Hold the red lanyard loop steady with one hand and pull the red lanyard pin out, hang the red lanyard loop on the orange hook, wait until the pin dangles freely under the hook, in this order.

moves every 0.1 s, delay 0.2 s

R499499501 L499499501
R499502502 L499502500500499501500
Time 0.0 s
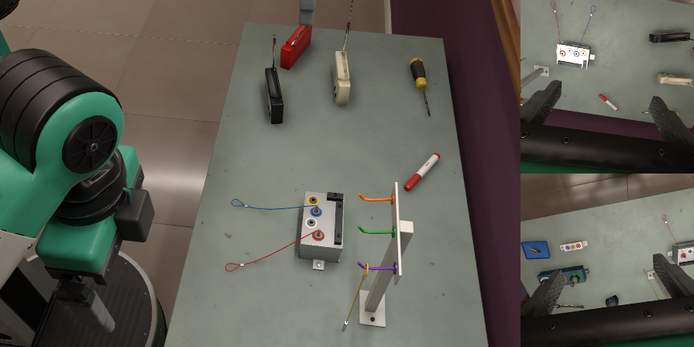C553 R472618304500600500512500599110e416604242 L524616420501600500512500599110e463591485

R500506505500499500492e502498502 L499507498500497502491e502499494
R503513510500498500500e501494503 L501515494501494503500e502496491
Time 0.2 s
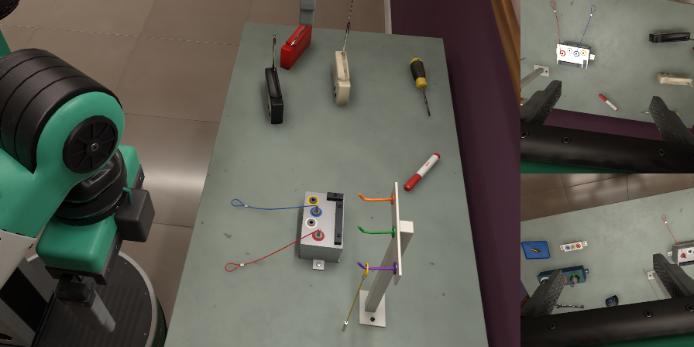C553 R472618304500600500512500599110e416604242 L524616420500600500512500599110e463591485

R505520516500497500491e502490504 L502521491501492505482e504497486
R508530522500497500500e505487507 L504531487500488508500e510506482
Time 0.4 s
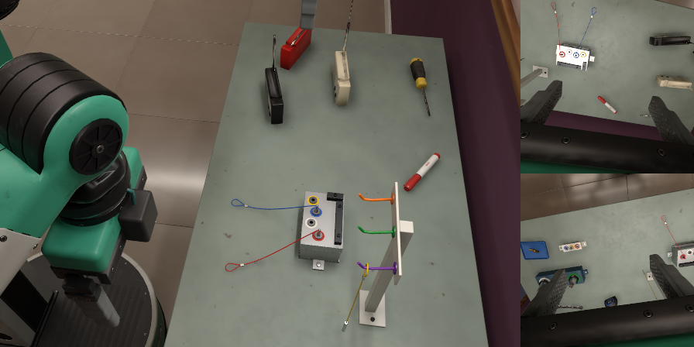C553 R472620305500600500511500599102e416604242 L524618419498600500509500600101e464591485

R510538527500496500489e511492510 L506541484499484510488e515518479
R513544532500494500500e521504513 L507550481499481512500e517527477
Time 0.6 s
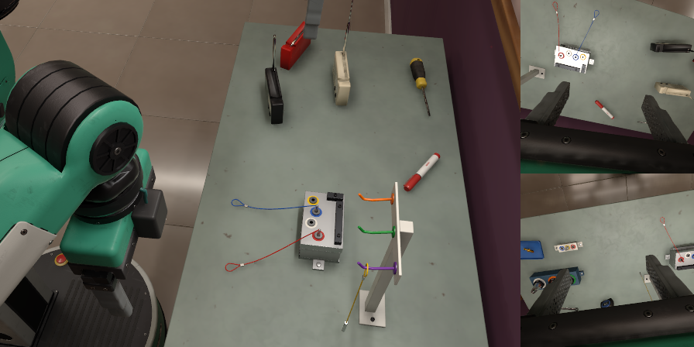C553 R474625309500600500509500600093e416602242 L525624416494600501502500600091e464590482

R515550535500493500489e528514516 L508555479498480514487e518533475
R515553538500493499500e531518519 L508557478496479514500e517536476
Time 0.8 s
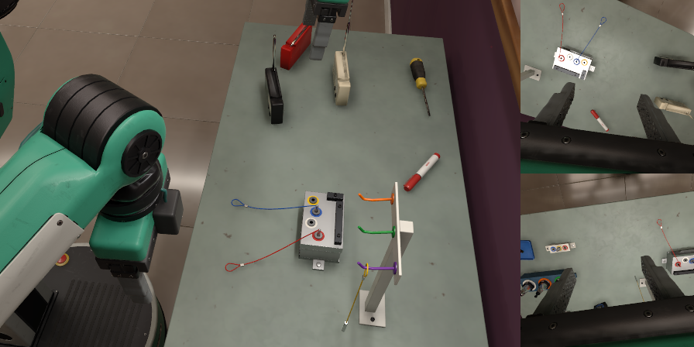C553 R476634315500600500506500600082e418599244 L527633413486599498489500599079e467593478

R514554538500494499489e532519522 L507559477495478514489
R513553538501494500500 L506557477495478512500
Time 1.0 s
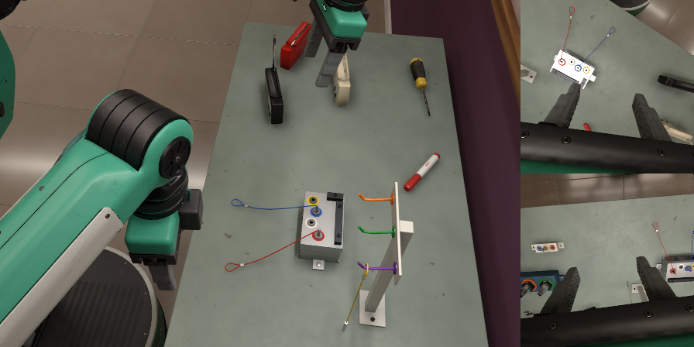C553 R480645323500600500500500600071e424602248 L529645408476597494474500597066e471599474

R514553538501493500491 L506556476494479511490
R514554536500494499500 L506554475493481510500
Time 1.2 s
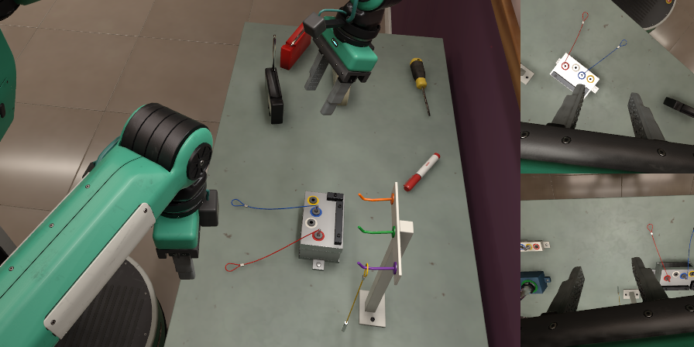C553 R483657331500600499496501600060e430606252 L531658403467593486459500591055e474607469

R513556535500494499493 L506554475493483509493
R512555532501495499500e525527528 L505551474494485508500
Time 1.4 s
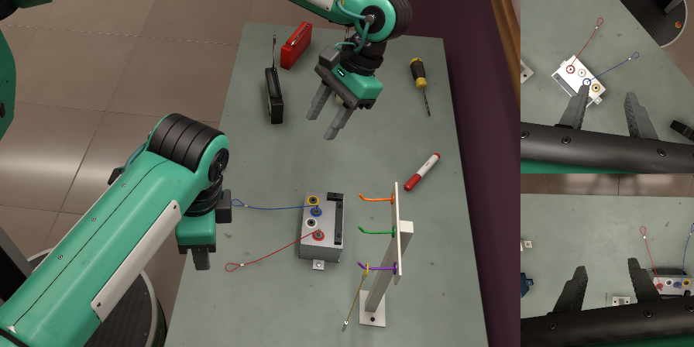C553 R486668338499600500491500600051e437611257 L532670397463590476445500584045e476616466

R511556530501496500494e523528529 L504549473494486506495
R511555526500496499500e520530528 L503545473494488505500
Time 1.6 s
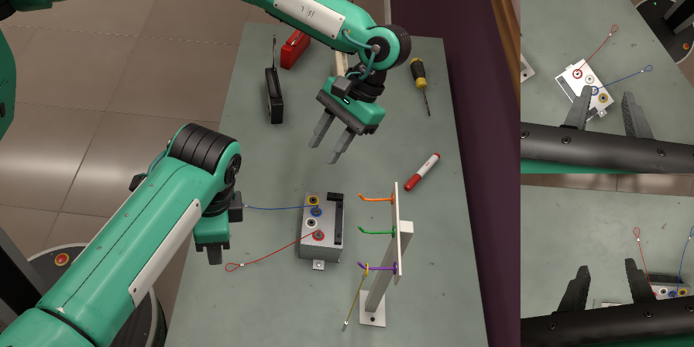C553 R489680346500600499487501599044e443616263 L534682392460586467436500577038e477624462

R510557525500496499496 L502542476495490504497
R509554523501497499500 L501535479496491503500
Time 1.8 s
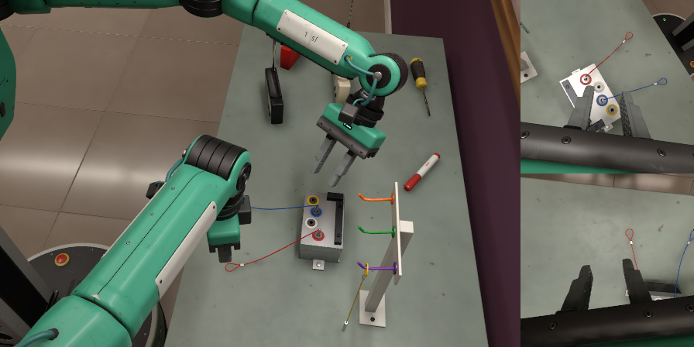C553 R492692352499600500484500599038e447622269 L535692386460582460429499570033e478632458

R508551521501497499497 L501527483496493502500
R507542518 L500519488497495501500
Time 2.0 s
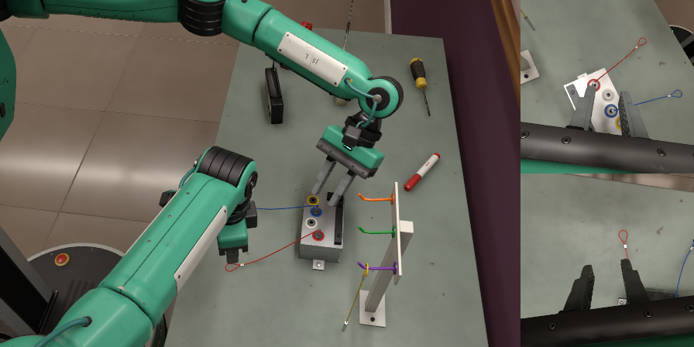C553 R494704357499600500481500598034e451628275 L536701381460579454424499565030e477639453

R505534515500498500500 L499513492498497500500
R504524510 L499506496499498500500
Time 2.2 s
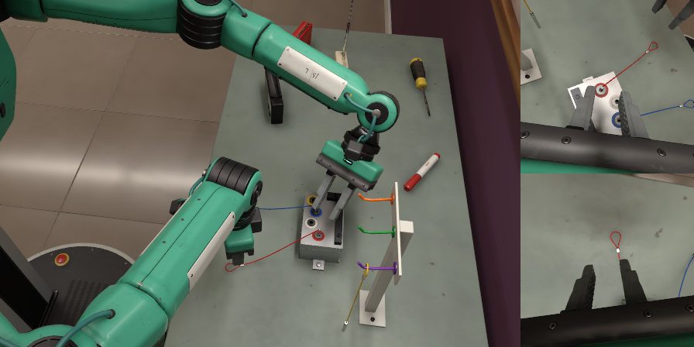C553 R496715361500600500479500598031e453635280 L537706378461577450421500561030e477644449

R502516507500499499500
R501508503
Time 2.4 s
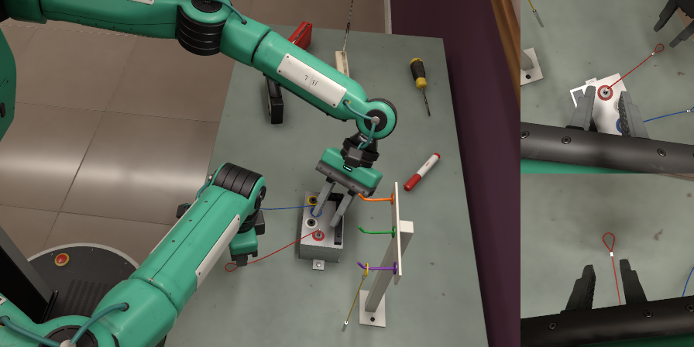C553 R497722364499600500478500597031e455639284 L537709376462577449420500560030e476646447

hold
hold
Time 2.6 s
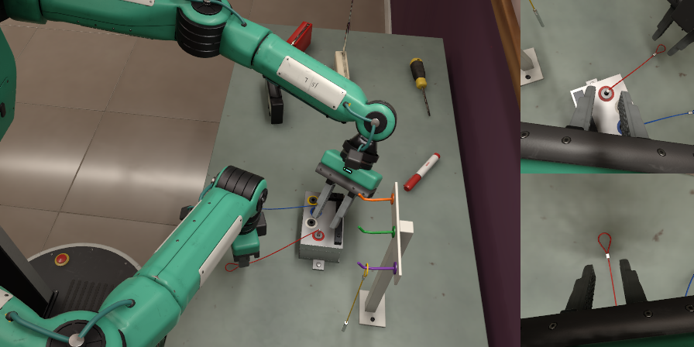C553 R497725365500600500477500597031e455642287 L537709376462577448420500559030e476647446

hold
hold
hold
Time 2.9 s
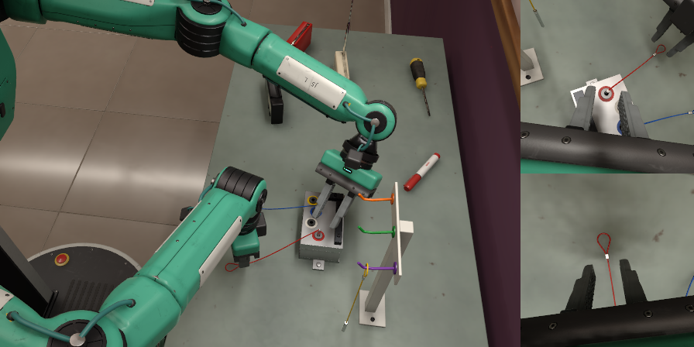C553 R497725365500600500477500597031e455642287 L537709376462577448420500559030e476647446

L496498501
R498498500 L495497501
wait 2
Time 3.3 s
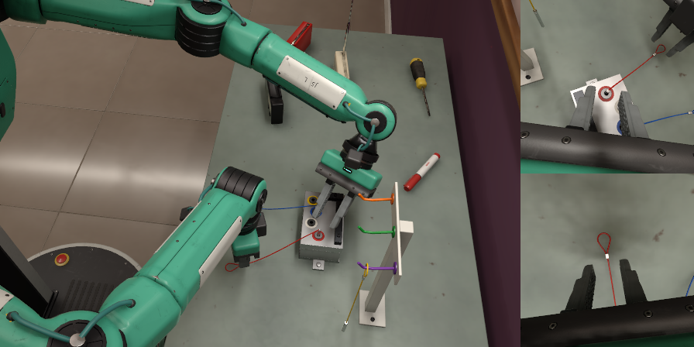C553 R497725365500600500477500597031e455642287 L537709376462577448420500559030e476647447

R499499500
hold
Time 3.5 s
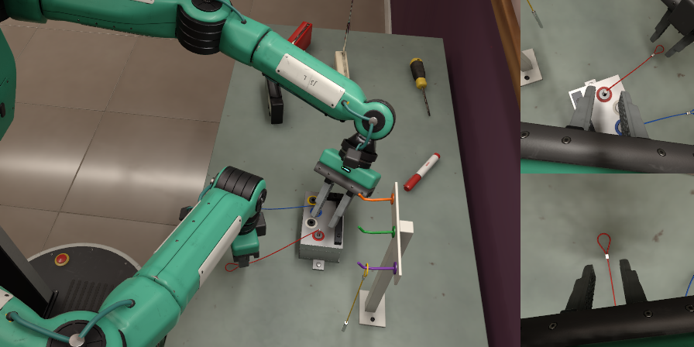C553 R497725365500600500477500597031e455642287 L536709376462577448420500560030e476646448

R499500500
R499502500
R499507501
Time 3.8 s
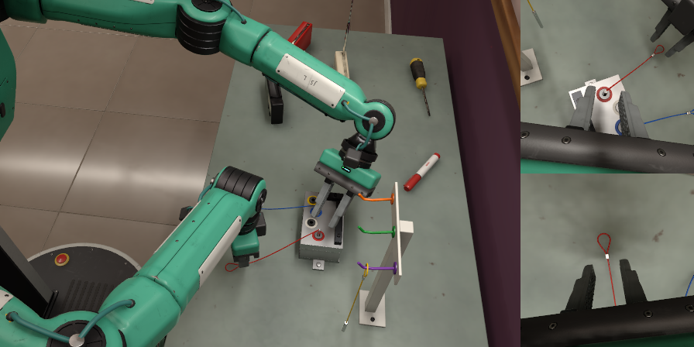C553 R497725365500600500477500597031e455642287 L537709376462577448420500560030e476646448

R500512501
R501516500
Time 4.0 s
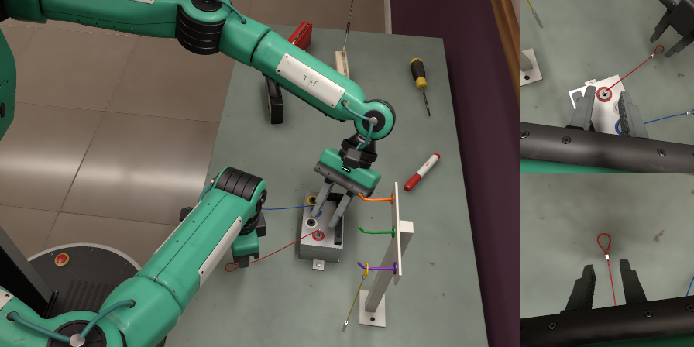C553 R497726365500600500477500597031e455642287 L537709376462577448420500560030e476646448

R501517499
R500515500
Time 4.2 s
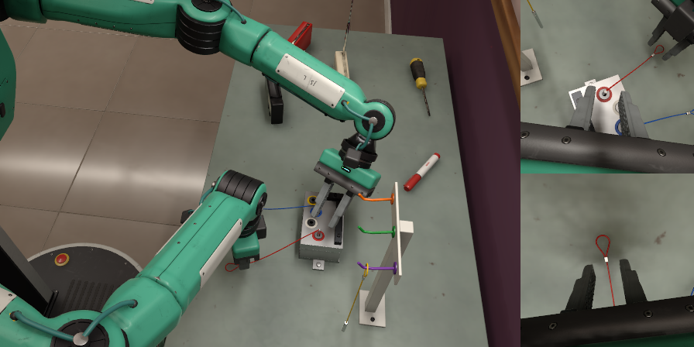C553 R498729365500600500477500597031e455644288 L537709376462577448420500560030e476646448

R500510500
R499506501500500500469
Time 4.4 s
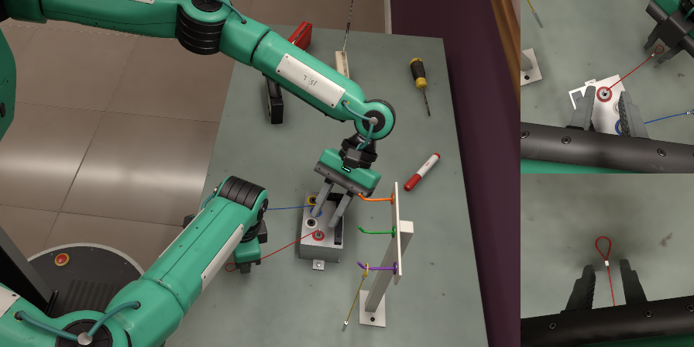C553 R498733365500600500477500597031e455646288 L537709376462577448420500559030e476646448

R499502501
hold
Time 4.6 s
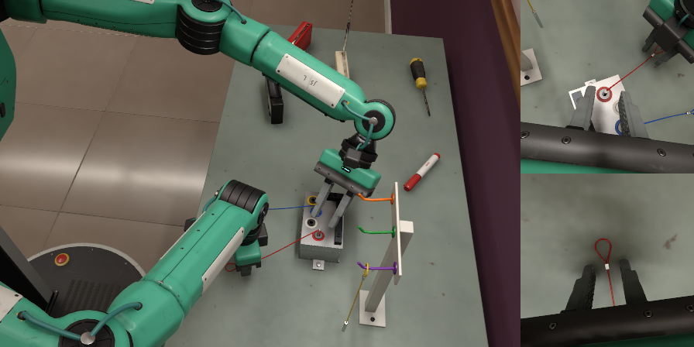C553 R498735365500600500477500597029e455648289 L537709376462577448420500560030e476646448

hold
R500500500500502500500
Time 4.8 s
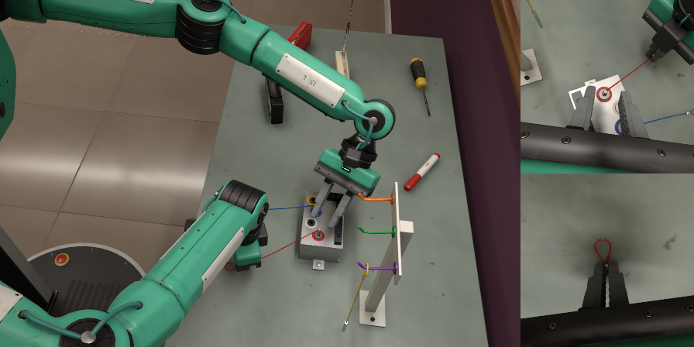C553 R498735365500600500477500597005e455648289 L536709376462577448420500559030e476646448

R502498500500508500500
R504496500500515500500
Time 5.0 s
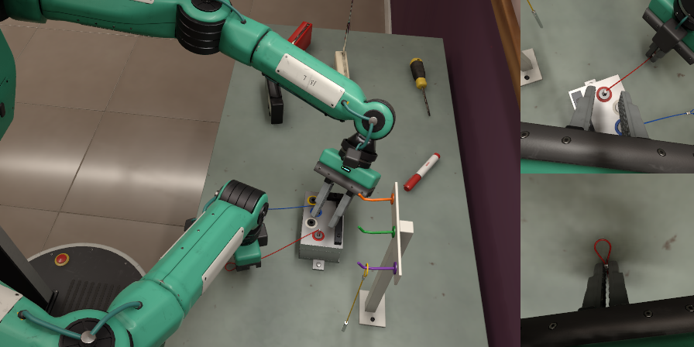C553 R498735365500600500477500597005e455648289 L536709376462577448420500559030e476646448

R507493502500523500500e502497505
R507492502500526499500
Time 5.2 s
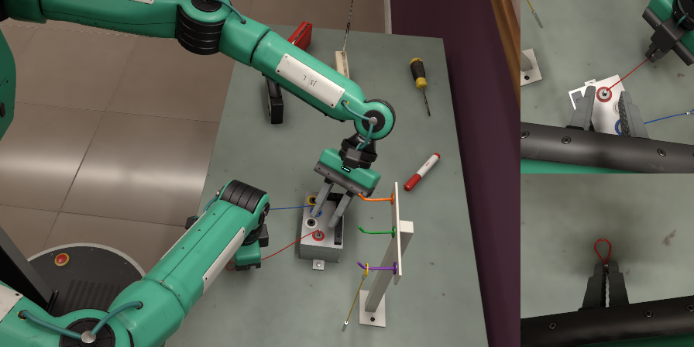C553 R499735365500600500485500599005e455648290 L536709376462577448420500559030e476646448

R506492502500522499500
R503495501500514500500
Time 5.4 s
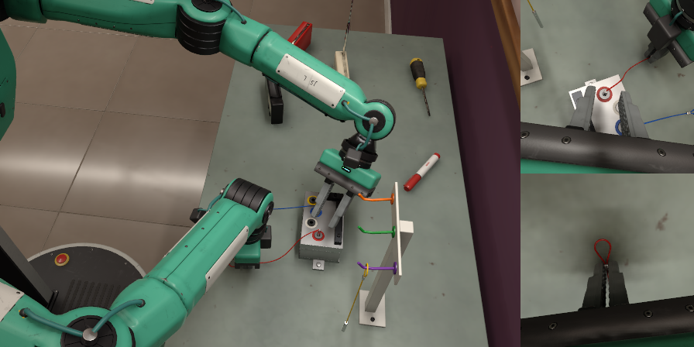C553 R501733366499600500503500600005e456648290 L537709376462577448420500560030e476646448

R501497500
R500499499500502500500
